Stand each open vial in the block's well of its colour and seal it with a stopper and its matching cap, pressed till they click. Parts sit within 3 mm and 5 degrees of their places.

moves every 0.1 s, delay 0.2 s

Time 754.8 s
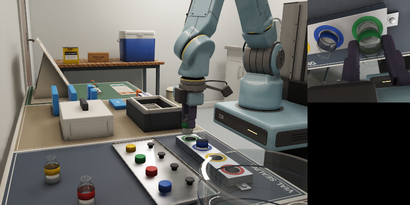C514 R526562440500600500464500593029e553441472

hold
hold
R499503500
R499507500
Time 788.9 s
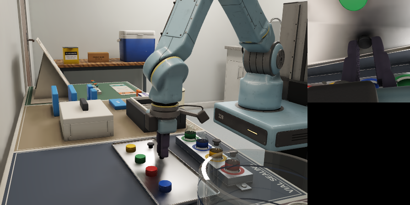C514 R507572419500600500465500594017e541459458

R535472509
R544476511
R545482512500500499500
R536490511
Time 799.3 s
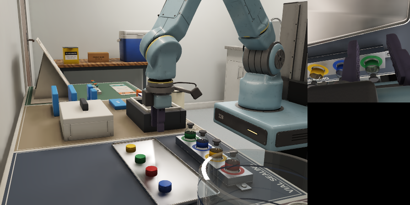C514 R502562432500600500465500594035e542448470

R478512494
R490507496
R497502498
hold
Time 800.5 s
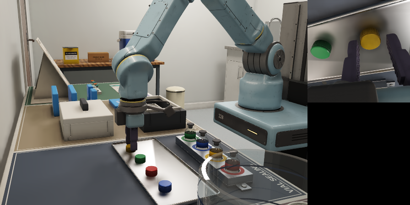C514 R488573428500600500465500594035e530462465

hold
R500500500500500500466
hold
hold
hold
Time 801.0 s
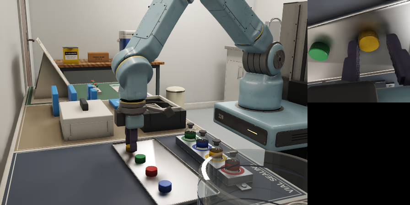C514 R487573429500600500465500594034e530463465

hold
hold
hold
hold
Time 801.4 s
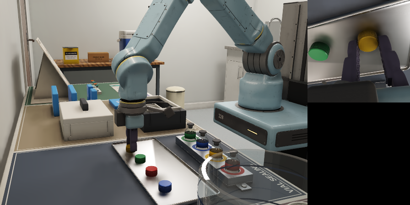C514 R487573429500600500465500594024e530463465

R506491498
R514482495
R529480489
R541483484
R548484481
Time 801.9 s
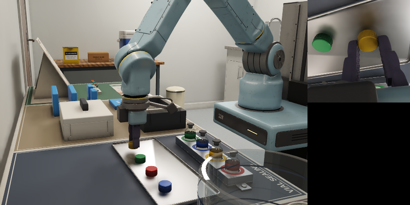C514 R490569428500600500465500594024e533459465

R549485481
R550486481500500500500
R550487481
R549487481
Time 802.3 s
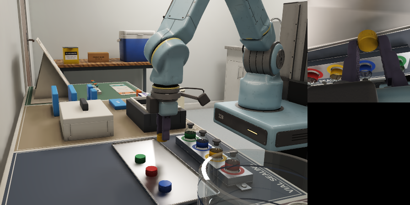C514 R510562420500600500465500594024e546451462

R546489482e526489497
R537494486
R525499490
R513501495
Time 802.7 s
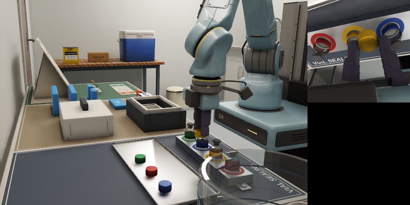C514 R532556413500600500465500594024e560445460

hold
hold
hold
R499502500
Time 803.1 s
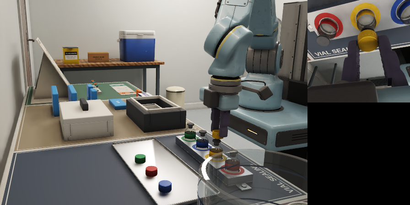C514 R539556410500600500465500594024e564445459

R498505500
R498507500
R499507500
R500509501
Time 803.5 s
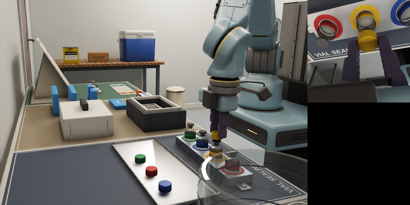C514 R539557410500600500465500594024e563445458

R500511501
R500512500
R500514500
R500514500
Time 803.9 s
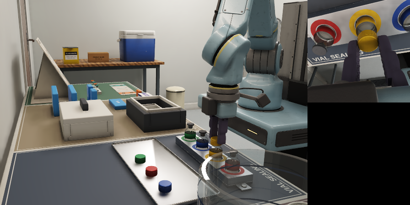C514 R538560410500600500465500594024e562447457

hold
R500511501
hold
hold
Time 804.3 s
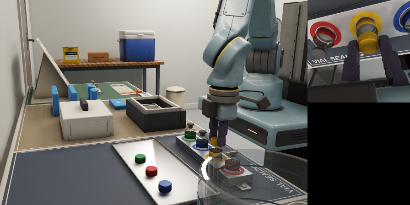C514 R538562410499600500465500594025e562448456

R500506500
R500502500
R500501500
R500500500500500500510
hold
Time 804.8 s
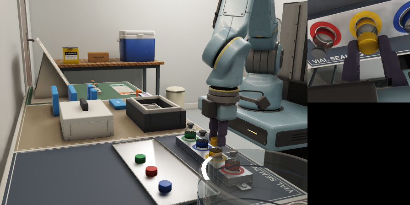C514 R538562410500600500465500594024e562447456

hold
hold
hold
hold
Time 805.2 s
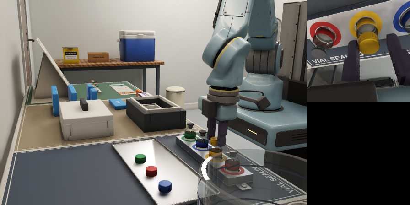C514 R538562410500600500465500594035e562447456

R498491498
R493483494
R477490489
R461503485
R453512483
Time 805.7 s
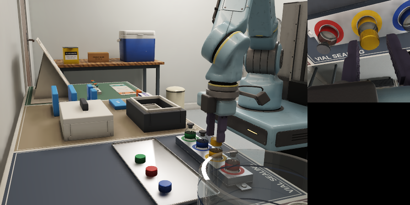C514 R537558409500600500465500594035e562446457

R453514483
R454516484
R456516485
R467515489
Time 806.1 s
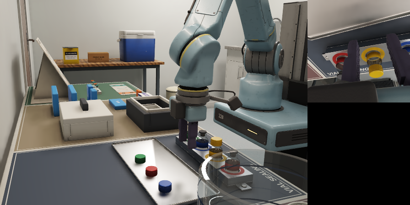C514 R519561402500600500465500594035e551456453

R479513493
R490507497
R497502499
hold
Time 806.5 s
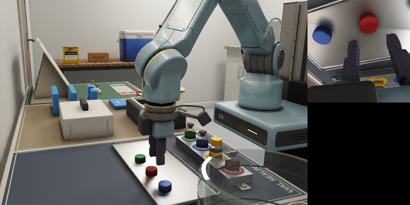C514 R504567396500600500465500594035e542467449

hold
R499505499
R498510499
R498512500
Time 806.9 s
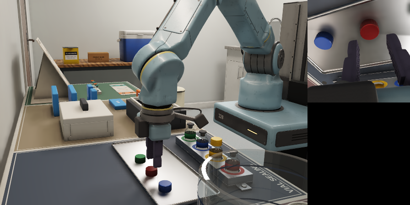C514 R503568396500600500465500594035e542468448

R499511501
R499507501500499500500
R499503502
hold
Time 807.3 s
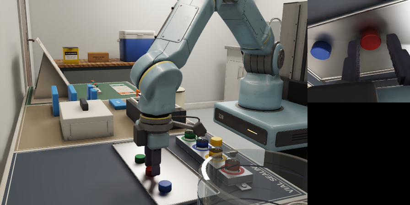C514 R502573396500600500465500594035e540471447

hold
R500500500500500500466
hold
hold
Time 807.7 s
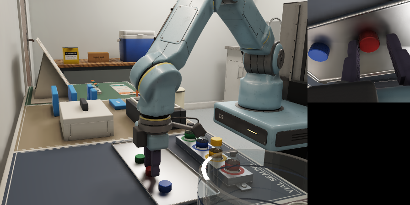C514 R502573397500600500465500593034e540471447

hold
hold
hold
hold
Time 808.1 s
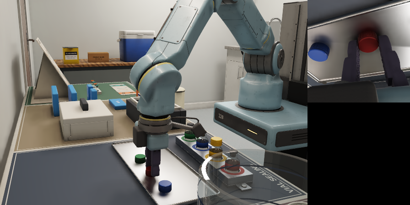C514 R502573397500600500465500593025e540471447

hold
R502491499
R505481499
R517475499
R529476498
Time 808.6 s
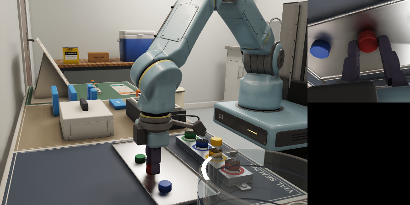C514 R502571396500600500465500594024e540470448

R540480498
R545486498
R547488497
R546489497
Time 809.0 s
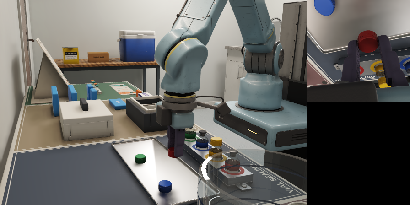C514 R516561396500600500464500593024e549461450

R545490497
R541492497
R532497498
R522501499
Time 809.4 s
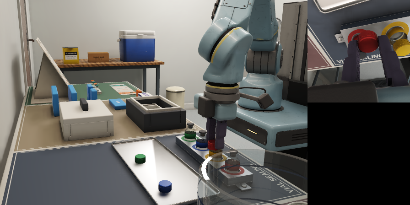C514 R537557395500600500464500593024e561453450

R511502499
R504500500
hold
hold
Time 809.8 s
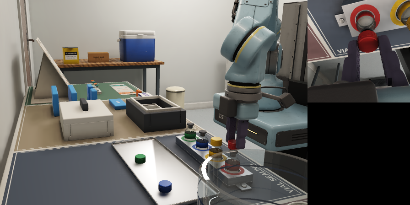C514 R545556395500600500464500593024e567450450

R499502499
R498504499
R498506500
R499508500
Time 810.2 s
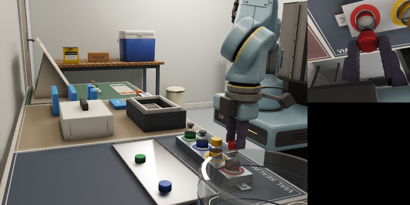C514 R545557395500600500464500593024e567450450

R500510500
R500511500
R500512500
R500513500
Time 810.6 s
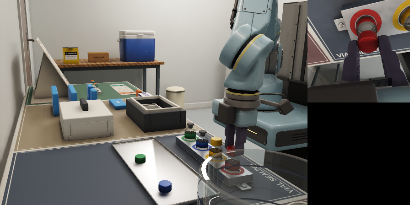C514 R544560395500600500464500593024e566452449

R500513500
hold
hold
hold
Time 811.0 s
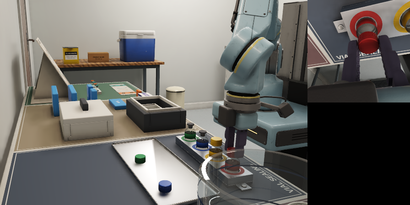C514 R544561395499600500465499594025e566453448

R500506500
R500502500
R500501500
R500500500500500500510
hold
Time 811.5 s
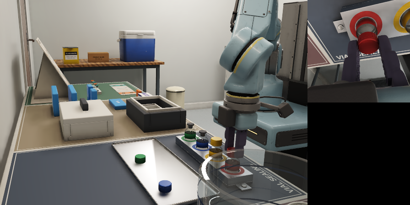C514 R544561395500600500464500593024e566453448

hold
hold
hold
hold
R498491498
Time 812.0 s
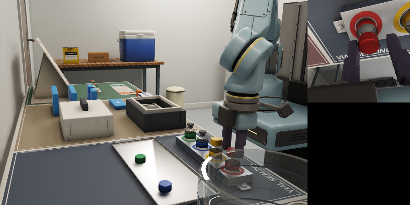C514 R544561395500600500464499593035e566453448

R493484494
R478490488
R462504484
R454512483
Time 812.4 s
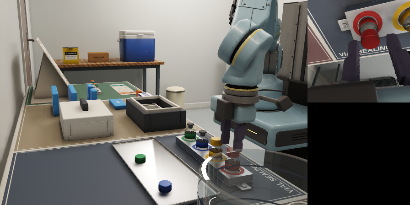C514 R542557393499600500464500593035e566452449

R454514483
R456516483
R459517485
R469515489
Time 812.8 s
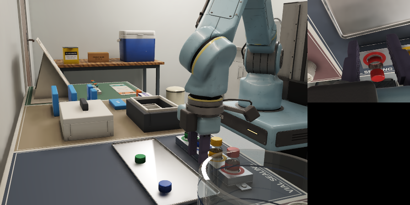C514 R522562385500600501465499593035e556462444

R479512492
R491507496
hold
hold
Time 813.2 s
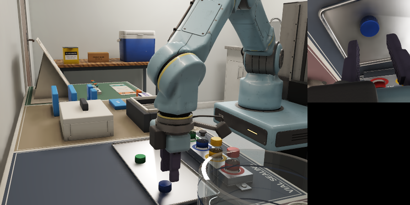C514 R510568380500600500465500594035e547475440

hold
R498505499
R497509499
R497512501
R498510502
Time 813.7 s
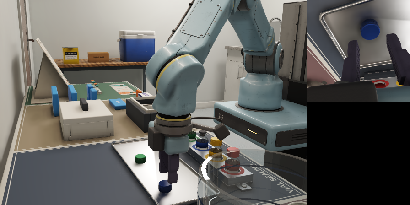C514 R510569380500600500465500594035e547476440

R499507502
hold
hold
R500500500500500500466
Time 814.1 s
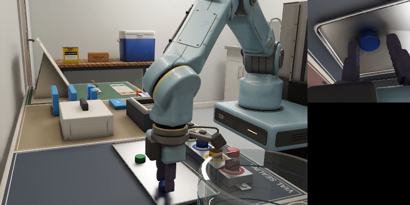C514 R509573381500600500465500594035e545478439

hold
hold
hold
hold
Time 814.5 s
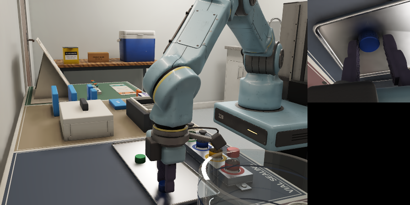C514 R509573381500600500465500594025e545478439

hold
hold
hold
R503491505
R507483512
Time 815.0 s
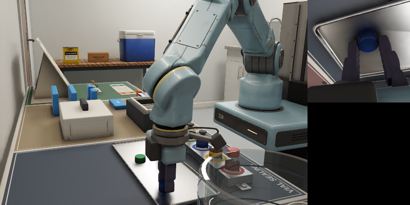C514 R509573381500600500465500594024e545478439

R513480524
R519482535
R523483542
R525485544
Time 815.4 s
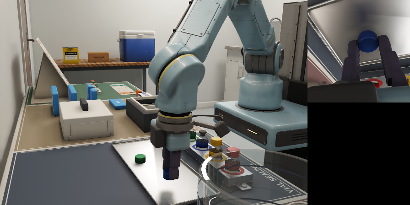C514 R512567386500600500465500594024e548470443

R525486545500500499500
R524486544
R523487543
R522489541
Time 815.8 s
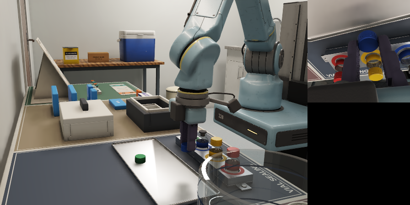C514 R522561405500600499465500594024e554453455

R518494532
R512499522
R506501511
hold
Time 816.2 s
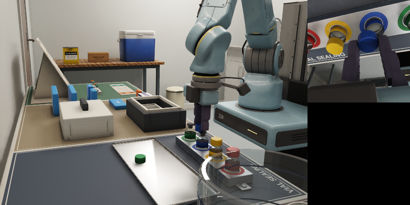C514 R531556423500600499465501594024e559442465

hold
hold
hold
R500502499
R500505499
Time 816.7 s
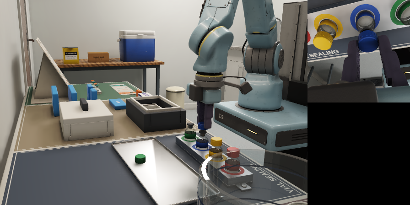C514 R533556426500600500464500593024e560441467

R500507499
R500507500
R500509500
R500511500
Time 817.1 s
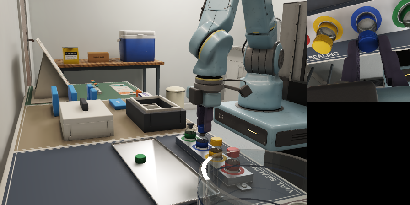C514 R533559425500600500464500593024e559442466

R500513500
R500513501500500500500
R500514500
hold
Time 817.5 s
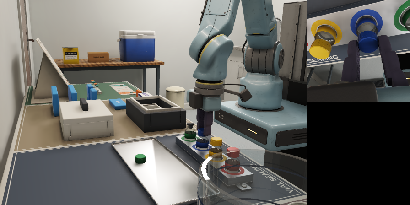C514 R533561425499600500465500594025e558443464

hold
hold
R500505500
R500502500
R500501500
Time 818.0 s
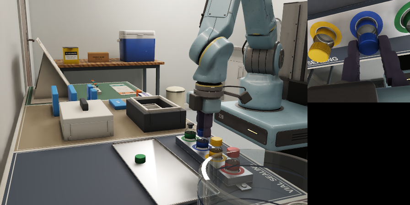C514 R533562425499600500465499594025e558444463

R500500500500500500510
hold
hold
hold
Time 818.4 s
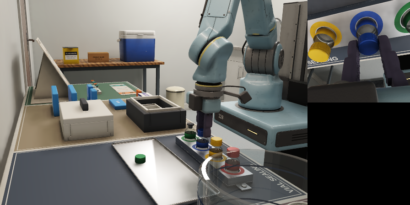C514 R533562425500600500465500594025e558444463

hold
hold
R498490498
R493482494
R477490490
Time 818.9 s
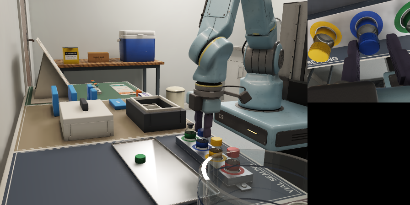C514 R533562425500600500465500594035e558444463

R460503486
R451511484
R451514485
R452516485
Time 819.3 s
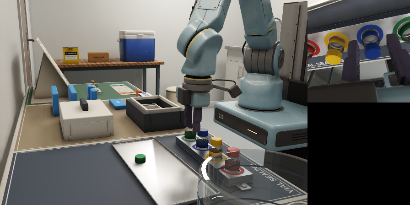C514 R523558421500600500465500594035e554445464

R455516486
R465514489
R477513493
R489508497
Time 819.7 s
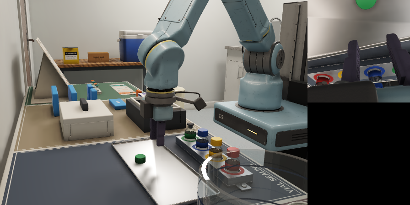C514 R502564414500600500465500594035e541458458

hold
hold
hold
R499505499
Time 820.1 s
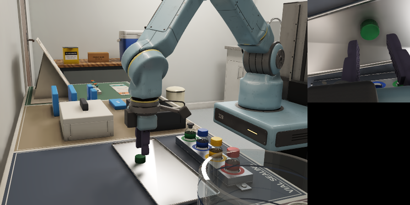C514 R496568412500600500465500594035e537463457

R497509499
R497511500
R499510502
R500506502
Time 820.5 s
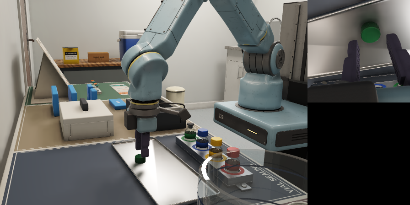C514 R495570412500600500465500594035e536464456

R499503501
hold
hold
R500500500500500500466
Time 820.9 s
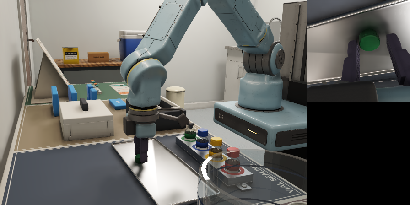C514 R495573412500600500465500594035e535466456

hold
hold
hold
hold
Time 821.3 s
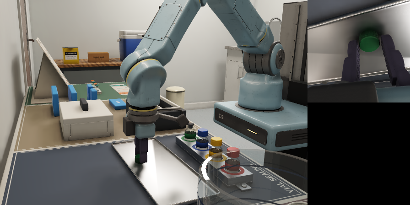C514 R495573412500600500465500594025e535466456

hold
hold
hold
R501491501
R504481503
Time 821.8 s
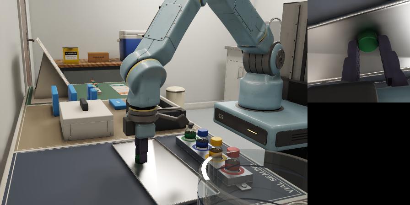C514 R495573412500600500465500594024e535466456

R513475511
R523475520
R530480526
R534486529
